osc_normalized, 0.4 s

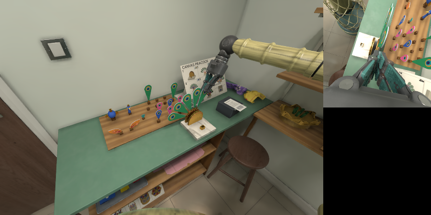R 763 -248 224, -22 35 -91, 86 51 -2, 2. Base. Head 0 39. Camera 136 -1 596, 78 0 -63, 0 -100 0

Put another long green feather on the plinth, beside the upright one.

[0.005, -0.004, 0.001, -0.003, -0.004, 0.000, 0.70, 0.000, 0.000, 0.000, 0.000, 0.000]
